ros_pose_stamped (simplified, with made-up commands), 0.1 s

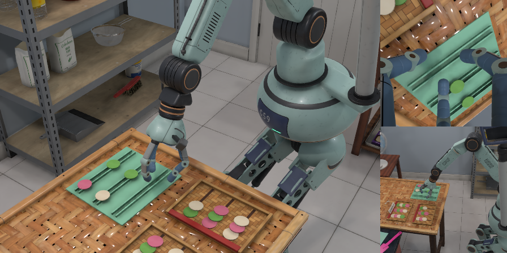R 531 153 81, 36 13 -92, 73 -65 19, 51, tips 0 -34 146, 29 17 146, -30 17 147. Base. Camera 929 944 853, -43 -69 -58, -85 53 0
pose: {position: {x: 0.5312, y: 0.1530, z: 0.0806}, orientation: {x: 0.888, y: 0.416, z: 0.193, w: 0.015}}
gripper: {position: 0.0514}
thumb: {thumb_x: 0.0000, thumb_y: -0.0338, thumb_z: 0.1463}
index: {index_x: 0.0286, index_y: 0.0168, index_z: 0.1463}
middle: {middle_x: -0.0296, middle_y: 0.0168, middle_z: 0.1469}
base: {forward: 0.0000, left: 0.0000, turn_left: 0.000}

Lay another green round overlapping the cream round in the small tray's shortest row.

pose: {position: {x: 0.5561, y: 0.1079, z: 0.0767}, orientation: {x: 0.889, y: 0.412, z: 0.196, w: 0.019}}
gripper: {position: 0.0518}
thumb: {thumb_x: 0.0000, thumb_y: -0.0348, thumb_z: 0.1465}
index: {index_x: 0.0287, index_y: 0.0170, index_z: 0.1463}
middle: {middle_x: -0.0296, middle_y: 0.0167, middle_z: 0.1469}
